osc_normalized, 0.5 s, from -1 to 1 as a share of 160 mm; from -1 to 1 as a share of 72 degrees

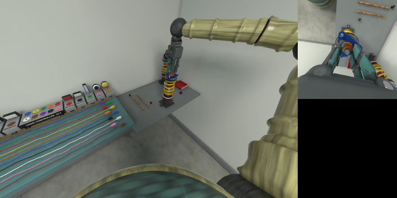R 730 -292 1039, 1 -1 -100, 96 28 1, 28. Base. Camera 132 -16 1343, 73 -14 -67, -19 -98 0

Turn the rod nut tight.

[-0.002, 0.001, 0.000, -0.008, 0.003, 0.762, 0.49, 0.000, 0.000, 0.000]
